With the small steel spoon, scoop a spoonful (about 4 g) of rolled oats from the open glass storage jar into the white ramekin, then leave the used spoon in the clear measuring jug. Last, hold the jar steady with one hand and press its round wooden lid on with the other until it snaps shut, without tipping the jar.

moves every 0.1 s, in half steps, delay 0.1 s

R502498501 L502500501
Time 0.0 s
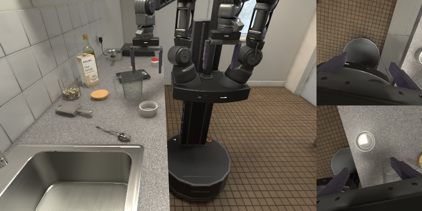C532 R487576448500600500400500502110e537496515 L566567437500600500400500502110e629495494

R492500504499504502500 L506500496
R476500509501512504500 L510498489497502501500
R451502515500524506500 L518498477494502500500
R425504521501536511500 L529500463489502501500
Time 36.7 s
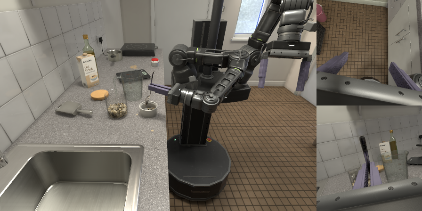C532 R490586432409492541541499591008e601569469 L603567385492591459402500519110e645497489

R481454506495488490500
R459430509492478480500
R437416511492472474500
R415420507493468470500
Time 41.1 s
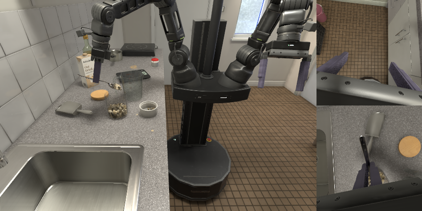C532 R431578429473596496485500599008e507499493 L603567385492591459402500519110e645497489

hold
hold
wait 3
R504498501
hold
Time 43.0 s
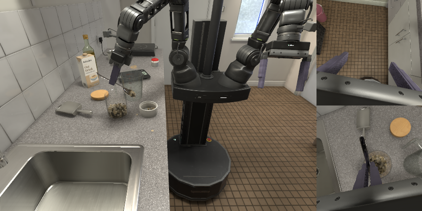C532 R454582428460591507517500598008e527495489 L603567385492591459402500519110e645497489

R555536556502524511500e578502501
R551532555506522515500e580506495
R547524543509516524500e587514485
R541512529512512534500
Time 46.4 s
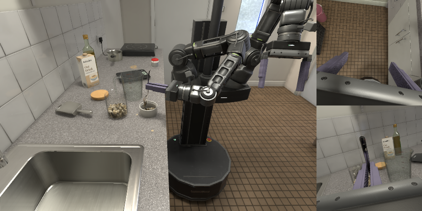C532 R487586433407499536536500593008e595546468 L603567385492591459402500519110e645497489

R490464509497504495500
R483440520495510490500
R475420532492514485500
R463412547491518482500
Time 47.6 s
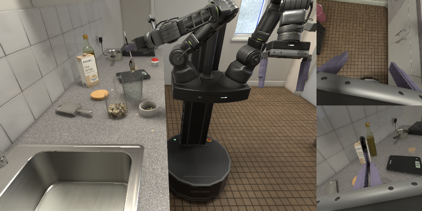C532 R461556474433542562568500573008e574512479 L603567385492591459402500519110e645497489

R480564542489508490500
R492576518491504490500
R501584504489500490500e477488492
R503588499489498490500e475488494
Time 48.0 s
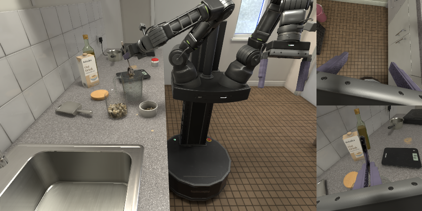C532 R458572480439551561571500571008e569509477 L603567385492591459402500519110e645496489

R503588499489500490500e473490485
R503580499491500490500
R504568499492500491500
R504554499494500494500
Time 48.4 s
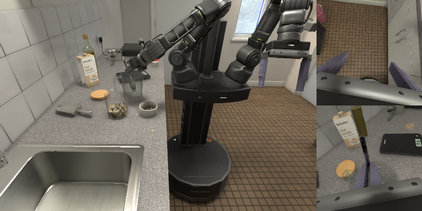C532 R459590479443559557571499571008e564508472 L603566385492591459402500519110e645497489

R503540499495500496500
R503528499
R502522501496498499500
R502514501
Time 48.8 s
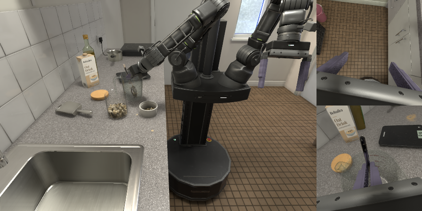C532 R459598479444562555570500571008e562509469 L603567385492591459402500519110e645497489

R502508501
hold
hold
hold
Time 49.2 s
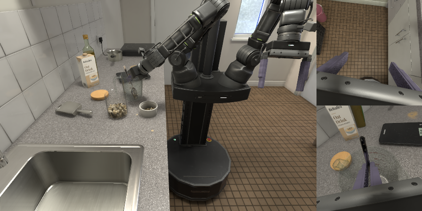C532 R459599478444562555570500571008e562509468 L603567385492591459402500519110e645497489

hold
hold
hold
hold
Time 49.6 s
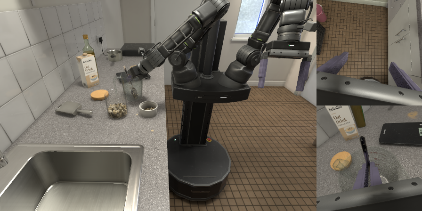C532 R459599478444562555570500571008e562509468 L603567385492591459402500519110e645497489

R501500503501500498532 L485502506500502500500
L465506511502506501500
R499498502 L439512519506508500500
R500494500 L416518524508512501500
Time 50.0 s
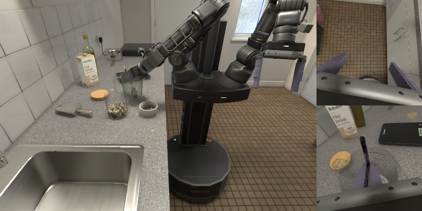C532 R459598478444562555570500571015e561509469 L593569387490592462403499523110e641496488

R505488497e502494513 L397522531508516503500
R510478495e506492521 L390522537507518504500
R513462492e512494527 L387522540504520506500
R515450488e516494533 L387524540503522505500
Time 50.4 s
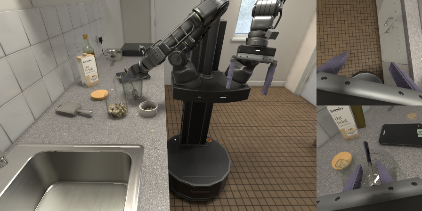C532 R461594477444562555570500571040e563507473 L572574394484593468406496535110e629496485

R509438486498502499500e509492535 L387524540500524506500
R497434484495500496500 L387522540499524508500
R472444482489498488500 L387522540497526509500
R446462484486498478500 L387522540494528511500
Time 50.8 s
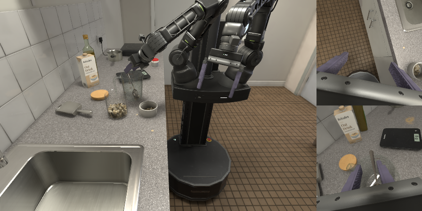C532 R460581473447567551570500572040e562504481 L547579402474592471415492551110e619497484

R420488488480496472500e391458516 L385522541492530510500
R399510491473494468500e363460525 L385522539492530512500
R395528498471494467500e350472532 L387522540489532513500
R398540503471494467500e351490528 L387522540487534514500
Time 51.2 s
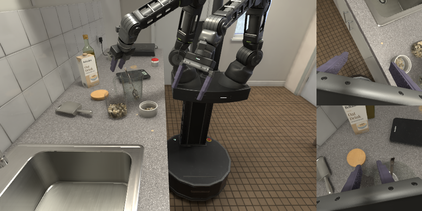C532 R437583470468589533566496575040e533496486 L518585412459587474432490573110e610499481

R403550507469492466500e360508522 L387522540486534516500
R410558512469492466500e361522531 L390522539486534516500
R428564514470492471500e368532555 L389520541485536518500
R448564516471494473500e384540575 L389522541485538520500
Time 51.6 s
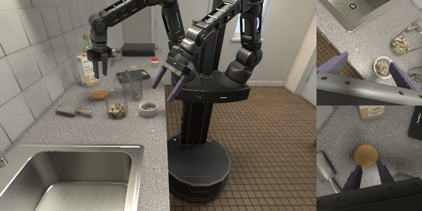C532 R418596473490599511561497579040e502500495 L493591421442579478455491589110e601504476

R472554514475494479500e415538564 L389524541484540522500
R490538511484496486500 L391528541483540524500
R501520504492498493500 L403528537485538525500
R504506501 L415526533488534523500
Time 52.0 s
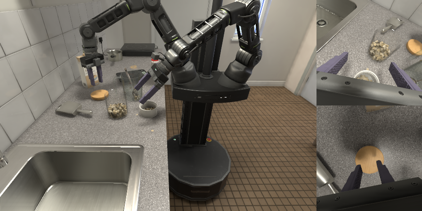C532 R416604475500600500559499581040e489506505 L470598430426567490483497599110e593514463

L438518521490526518500
L461510514494518513500
L483504507
L497500501499502504500
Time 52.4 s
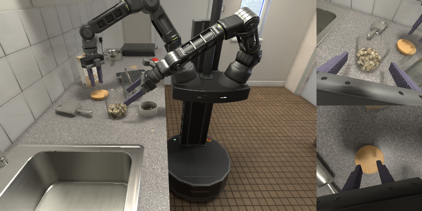C532 R416604475500600501559499581040e489506505 L462601432421561496494499600110e591523453

hold
hold
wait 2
R504498501
R506498502
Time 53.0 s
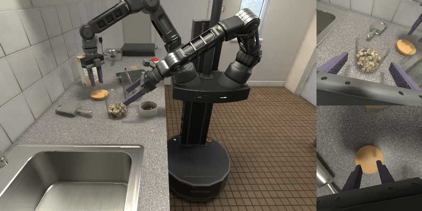C532 R416604475500600501559499580040e489506505 L462601432420560496494500600110e591524453

hold
hold
hold
R502500501500500500540 L497500501
R504504501500500500540 L495502503
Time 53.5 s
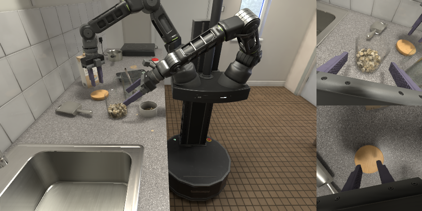C532 R416604475500600501559499581040e489506505 L462601432420560496494500600110e591524453

R504508501498500499540 L491506503
R504512501497500501540 L487508502
R501516503499500502540 L485512501
R502518501500500500540 L484512503
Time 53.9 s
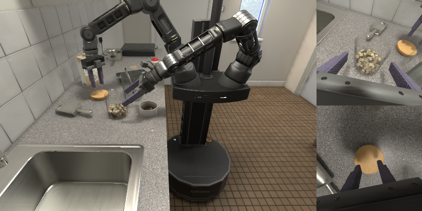C532 R416607475500600500559500581052e489507505 L459603432420560496494499600110e588526453

R504520501500500500540 L483510501
R504520501500500500540 L485512501
R504518501500500500535 L487510500
R502518501 L485510499
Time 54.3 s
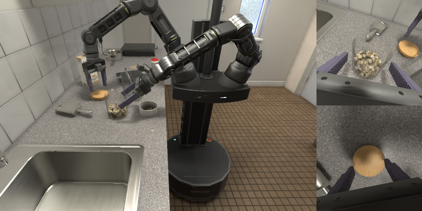C532 R416612474500600500559500580092e486508507 L455606432420560496494499600110e584530453

R502518501 L485510499
R504520501 L485512501
R504520501 L485510501
R503520503 L487510500
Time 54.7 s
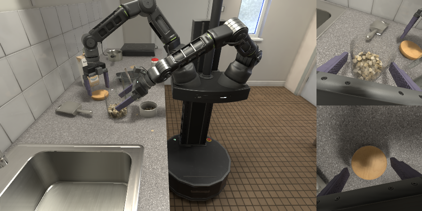C532 R416617474500600500559500580109e484510508 L451609432421561496494499600110e580533454

R501518503 L487508500
R502516501 L489510502
R502512501 L491506501
R503508503
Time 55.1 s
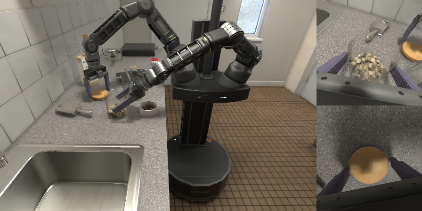C532 R416620474500600500559500580109e482512509 L448611432420560496494499600110e578537454

L500498500
hold
R502498501
hold
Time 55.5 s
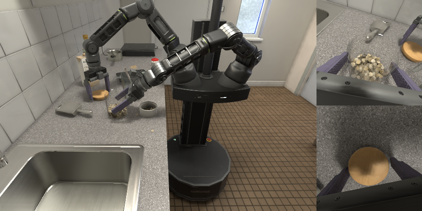C532 R416621474500600500559500580109e482512510 L447611432420560496494500600110e578537454

R502498501500500500473 L503498503500500500473
hold
L502498501
hold
hold
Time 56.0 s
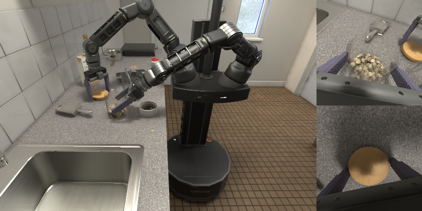C532 R416621474500600500559500580099e482512510 L447611432420560496494499600104e578537454

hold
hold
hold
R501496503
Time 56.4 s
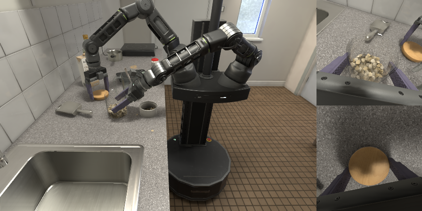C532 R416621474500600500559500580098e482512510 L447611432420560496494499600098e578537454

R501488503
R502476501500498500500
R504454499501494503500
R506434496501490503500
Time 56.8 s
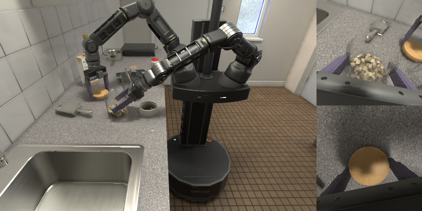C532 R416616474499600500558500582098e485509508 L447611432420560496494499600098e578537454

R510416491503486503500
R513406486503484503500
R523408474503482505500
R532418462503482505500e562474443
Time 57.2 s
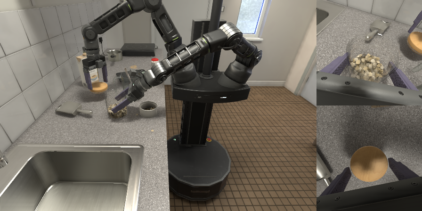C532 R418600472497600502549500587099e497502498 L447611432420560496494499600098e578537454

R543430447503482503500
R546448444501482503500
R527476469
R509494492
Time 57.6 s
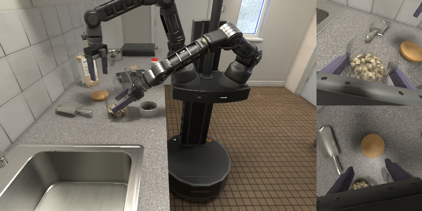C532 R427586460493600503537500593082e508499489 L448611432420560496494499600098e577537454

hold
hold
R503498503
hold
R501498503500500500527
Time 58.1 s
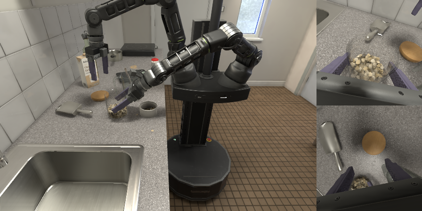C532 R427586460493600503537500593082e508499489 L448611432420560496494499600098e577537454

R501504504
R497512509500498500500
R492522516499496497500
R486532523
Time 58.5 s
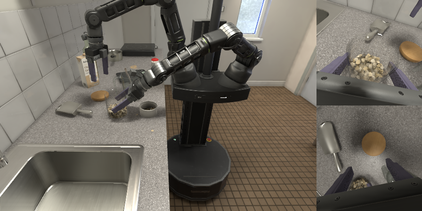C532 R425589462494600502536500593096e505499491 L448611432420560496494499600098e577537454

R483542526499496497500
R483546526499494497500
R485548527497494497500
R485550527497494497500
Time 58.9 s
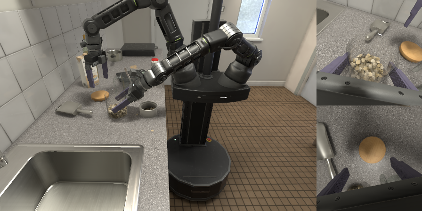C532 R421600467497600501532500595109e496502498 L448611432420560496494499600098e578537454

R486550523499494497500
R487550519499496497500
R492548516499496497500
R494544511e468522519
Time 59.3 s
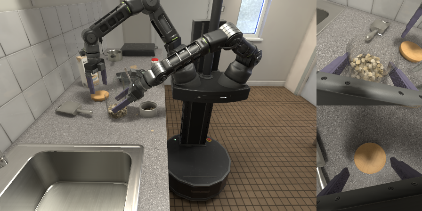C532 R418611471500600500529500596109e487508507 L448611432420560496494499600098e578537454

R497536508500498500500
R501528503
R503524503
R504520501
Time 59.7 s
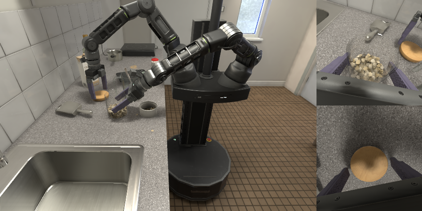C532 R418619472500600500528500596109e483511509 L448611432421561496494499600098e578537454

R502514501
R502508501
hold
hold
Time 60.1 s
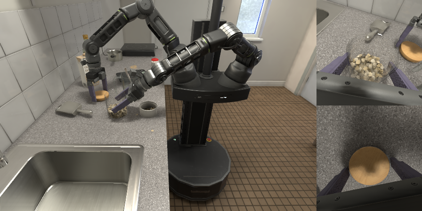C532 R418621472500600500528500596109e482512510 L448611432420560496494499600098e578537454

R501498503
hold
R501498503500500500473
hold
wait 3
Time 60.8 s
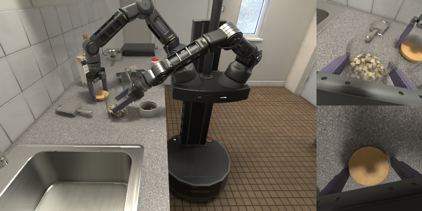C532 R417621472500600500528500596107e482512510 L448611432420560496494499600098e578537454

hold
hold
hold
hold
R504490501
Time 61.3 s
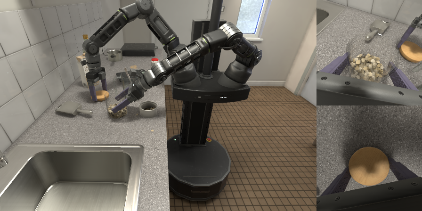C532 R417621472500600500528500596097e482512510 L448611432420560496494499600098e578537454

R504476501
R502454501499498502500
R503432499499496502500
R504414499501496503500
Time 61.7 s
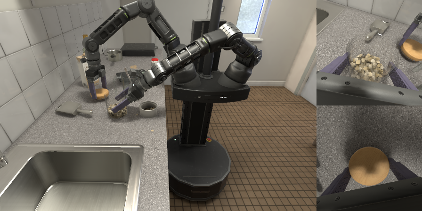C532 R418612472499600500526500596097e487508507 L447611432420560496494499600098e578537454

R506402496503496505500
R513402486503496505500
R523410474501494504500e561476438
R536428457501494504500
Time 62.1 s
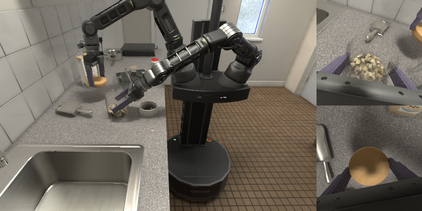C532 R419594469495600501524500597097e501501494 L447611432420560496494499600098e577537454

R550450441501496504500
R559474431503496505500
R564490424501494504500
R567500421501494504500e542496476
